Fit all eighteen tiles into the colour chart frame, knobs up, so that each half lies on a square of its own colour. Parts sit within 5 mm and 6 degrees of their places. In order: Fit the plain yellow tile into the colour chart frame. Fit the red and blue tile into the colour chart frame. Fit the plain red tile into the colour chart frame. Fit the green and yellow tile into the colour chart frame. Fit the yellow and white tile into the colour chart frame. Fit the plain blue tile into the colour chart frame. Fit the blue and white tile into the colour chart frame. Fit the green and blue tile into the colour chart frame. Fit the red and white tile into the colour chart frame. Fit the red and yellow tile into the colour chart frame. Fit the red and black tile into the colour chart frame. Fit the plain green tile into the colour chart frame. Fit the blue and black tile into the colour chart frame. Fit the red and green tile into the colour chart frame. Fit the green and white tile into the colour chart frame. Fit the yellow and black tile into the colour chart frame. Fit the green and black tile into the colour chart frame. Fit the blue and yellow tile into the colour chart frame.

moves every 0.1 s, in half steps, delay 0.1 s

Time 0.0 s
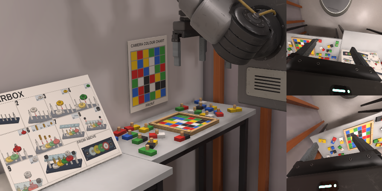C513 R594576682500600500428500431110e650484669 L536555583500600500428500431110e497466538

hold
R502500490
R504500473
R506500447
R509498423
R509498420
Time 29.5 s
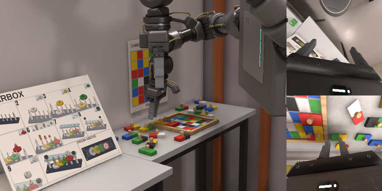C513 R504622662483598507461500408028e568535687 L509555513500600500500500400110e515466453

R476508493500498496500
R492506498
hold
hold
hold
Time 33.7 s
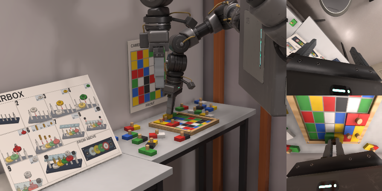C513 R525626689486599506458500409012e587524689 L510555513500600500500500400110e515466453

R498516501500500500510
R500508500500500500508
hold
hold
R499496498
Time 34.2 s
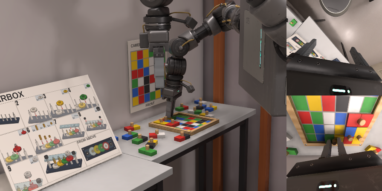C513 R524629689486599506458500409020e585526689 L510555513500600500500500400110e515466453

R499480498
R503462501500500500508
R519460506499504498500
R540472511498508496500
R568484516496516493500
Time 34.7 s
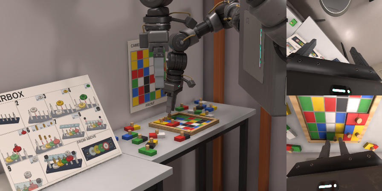C513 R526623689487599506457500410028e588523689 L509555513500600500500500400110e515466453

R596490526495522491500
R619496532494526489500e568458491
R629500533492528489500
R621506531492528489500
R609510530493524490500
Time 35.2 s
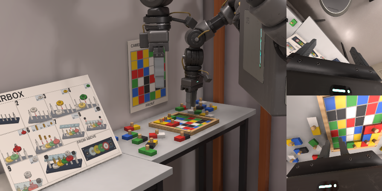C513 R551621696495600503440500420028e600514687 L510555513500600500500500400110e515466453

R582512522494518494500
R556510515495512496500
R529508507
R510506502499502498500
hold
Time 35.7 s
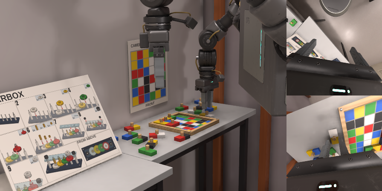C513 R566624700500600500431500427028e607509686 L510555513500600500500500400110e515466453

hold
R500500500
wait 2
R499518498
R497536499
R497538499
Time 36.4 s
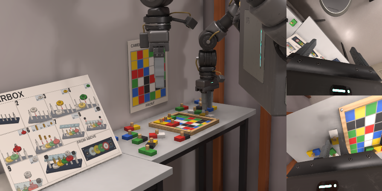C513 R566625700500600500431500427028e606510686 L510555513500600500500500400110e515466453

R499522503500500500472
R500508500
hold
hold
hold
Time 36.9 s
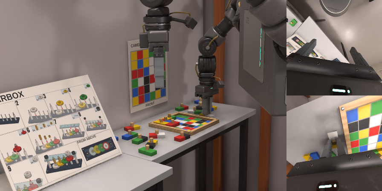C513 R566630700500600499431500427013e604513687 L510555513500600500500500400110e515466453

hold
R500496500
R500474500
R499450498500498500500
R493438495500488500500
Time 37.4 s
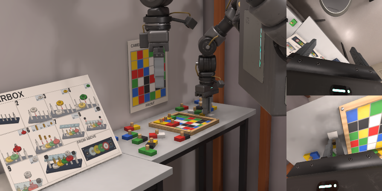C513 R566627700500600500431500427012e606511686 L509555513500600500500500400110e515466453

R481446490500474500500
R466464482500454500500
R452482478500436500500e480510506
R440492473500420500500
R432494471500410500500
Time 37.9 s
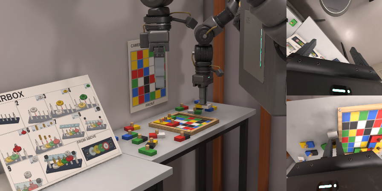C513 R560618697500600500454500411012e606508686 L510555513500600500500500400110e515466453

R430496467502406499500
R430500467502406499500
R430502467500408500500
R431506469500408500500
R437506470500414500500
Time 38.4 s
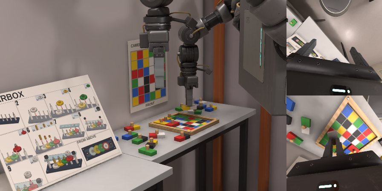C513 R544617690500600500527500404012e595515688 L510555513500600500500500400110e515466453

R445508473500426500500
R459508479500444500500
R472510486500462500500
R487522493501480502500
R496532497
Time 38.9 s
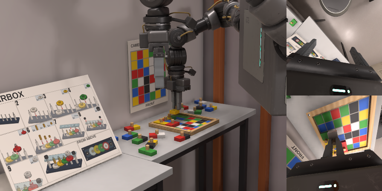C513 R532619684500600500574500433012e585523689 L509555513500600500500500400110e515466453

R501528502
R500516500500500500500
hold
hold
hold
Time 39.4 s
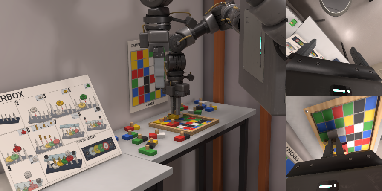C513 R531625684500600500577500436012e584525689 L509555513500600500500500400110e515466453

hold
R497512499
R493524499
R495526498
R496516500500500500510
R500508500500500500508
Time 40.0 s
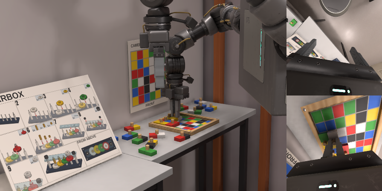C513 R530628684500600500577500436012e582527689 L510555513500600500500500400110e515466453

R500502500
hold
R500496500
R500480500
R499462498500500500508
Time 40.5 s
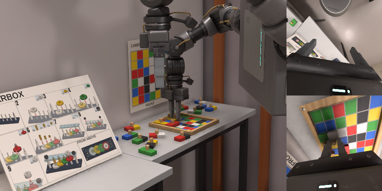C513 R530629684500600500577500436020e582527689 L510555513500600500500500400110e515466453

R486460487
R470472473
R446486454
R424494439
R406496421
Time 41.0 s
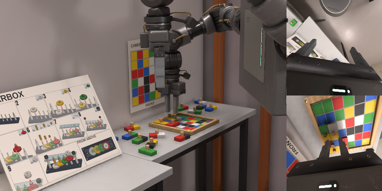C513 R525622679500600500577500436028e579528689 L510555513500600500500500400110e515466453

R397496412e391550474
R393496410500502500500e377530466
R390496409e373512457
R390498409e371496449
R391502406e373482441
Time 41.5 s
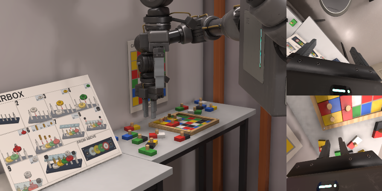C513 R498621657500600499576500435028e548538679 L510555513500600500500500400110e515465453

R393502410e376468433
R393504410e379462422
R400506419e388470417
R414508428e411486423
R437508445e436494439
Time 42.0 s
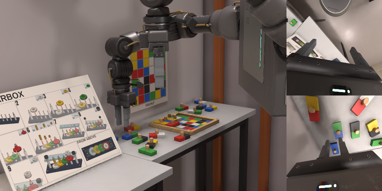C513 R475622638500600500576500435028e525532665 L509555513500600500500500400110e515466453

R458508464e456492456
R479506482
R492504493501502502500
hold
hold
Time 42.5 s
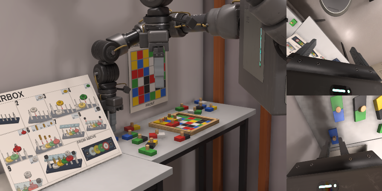C513 R466624630500600500576500435028e515530655 L509555513500600500500500400110e514465453

hold
R500518500
R503536501
R503538501
R501524502500502500472
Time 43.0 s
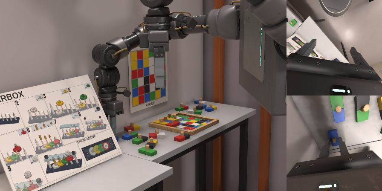C513 R466629630500600500575500434028e515533655 L510555513500600500500500400110e514465453

hold
hold
hold
R502496499
R500474500
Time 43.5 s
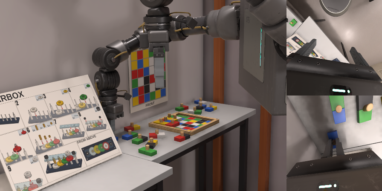C513 R466630630500600500575500434012e515534655 L510555513500600500500500400110e514465453

R501450502
R513438511500508500500
R529446525499518498500e527462533
R553464549499532498500e546464552
R571482564499544498500e563476564
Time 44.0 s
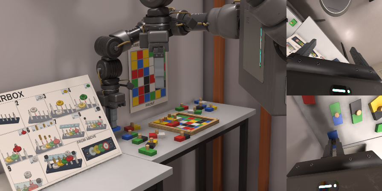C513 R469620633500600500570500428012e518529659 L509555513500600500500500400110e515466453

R588492580500554500500
R597496589500560500500
R600496594500564500500
R602496593499564498500
R602498593499564498500
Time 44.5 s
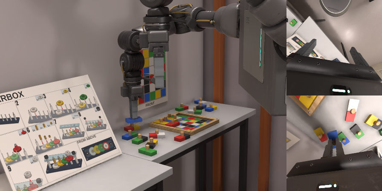C513 R490617653499600500530500404012e539526676 L510555513500600500500500400110e515466453

R603500595499564498500
R603500595500566500500
R600502594500566500500
R602504593502564499500
R599506592502562499500
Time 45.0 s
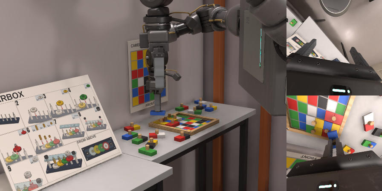C513 R515618676500600499476499403012e567527687 L510555513500600500500500400110e515466453

R591504585500558500500
R581504575500552500500
R560506557500538500500
R540510537502526499500
R521522518
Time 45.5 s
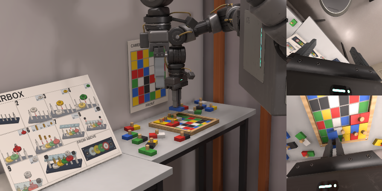C513 R534619694500600500439500421012e589527689 L510555513500600500500500400110e515466453

R507532505
R500528500500500500500
R500516500
hold
hold
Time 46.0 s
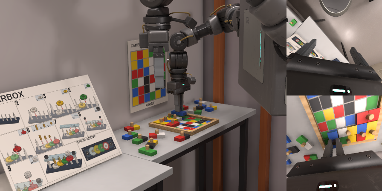C513 R535624695500600500436500423012e589527689 L509555513500600500500500400110e515466453

hold
R499500498
hold
R499506498
R496516497
R496522497
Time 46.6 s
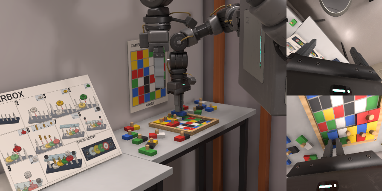C513 R535625695500600500436500423012e589528689 L509555513500600500500500400110e515466453

R496518497
R500510500500500500510
R500504500500500500508
hold
hold
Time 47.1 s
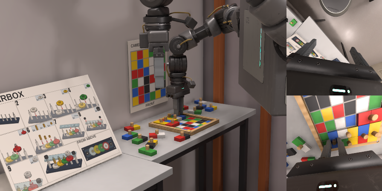C513 R535628695500600500436500423021e587528689 L509555513500600500500500400110e515466453

R500488500
R500470500
R505460509501502502508
R512470523501504502500
R526482549502506504500e531504499
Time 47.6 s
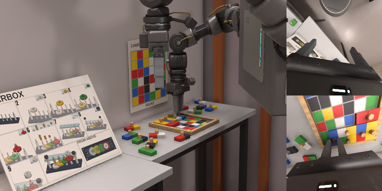C513 R535623696500600500436500424020e590527689 L509555513500600500500500400110e515466453

R539492577502508504500e537506496
R550494602505510504500
R559494618506512506500
R563494627508512507500
R565496631508514507500
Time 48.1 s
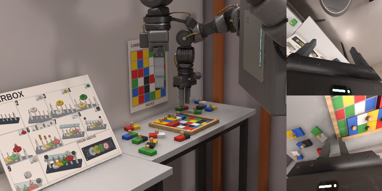C513 R544621714497600502431499428028e597528689 L510555513500600500500500400110e515466453

R564500629507514505500
R562502628507514505500
R559506623509512504500
R556510613509512504500
R545510592509510504500
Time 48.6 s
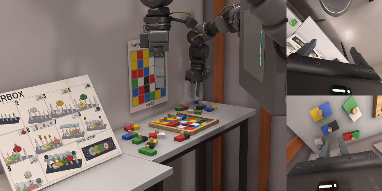C513 R561622747492599509422499437028e589529689 L510555513500600500500500400110e515466453

R530506565
R517506541
R507506517
hold
hold
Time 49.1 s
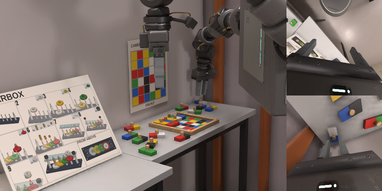C513 R566623759491599512420500440028e583532689 L509555513500600500500500400110e515466453

hold
R500520500
R500538500
R499540498500498500500
R500524500501498502472
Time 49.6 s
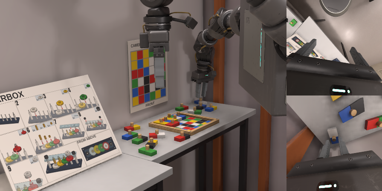C513 R566628759491599512420500440028e582533688 L510555513500600500500500400110e515466453

hold
R501500497500500500500
R502498499
R500496500
R499474503
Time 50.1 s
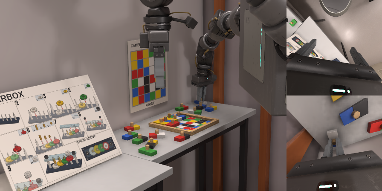C513 R566630759491599512421500439012e582534688 L510555513500600500500500400110e515466453

R497450499
R494440480501490502500
R489446458500476500500e554458503
R477464428497456499500e572452500
R468478406499440498500
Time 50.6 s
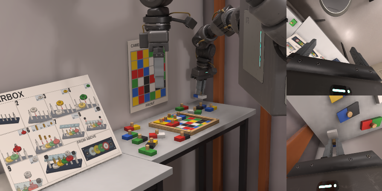C513 R565621756489599512425500434012e588529689 L509555513500600500500500400110e515466453

R455488386500426500500
R450490372500418500500
R447494363498412501500
R449496362498412501500
R449500362498412501500e516490496
